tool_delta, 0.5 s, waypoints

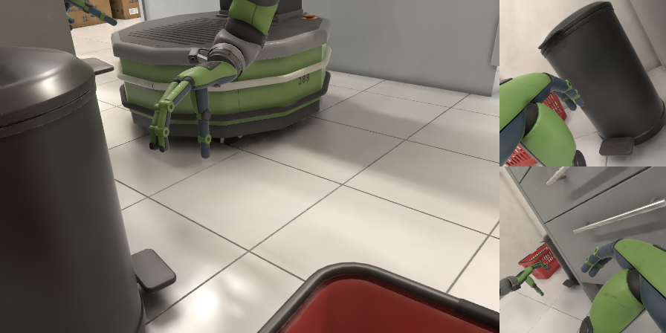R -379 152 1087, 75 47 -46, -44 -15 -88, 118, tips 15 -28 141, 23 110 144, 6 110 144. L -119 289 650, -22 86 -46, 37 51 78, 118, tips 15 28 141, 23 -110 144, 6 -110 143. Camera 475, -2 45 89, 100 5 0

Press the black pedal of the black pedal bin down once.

done
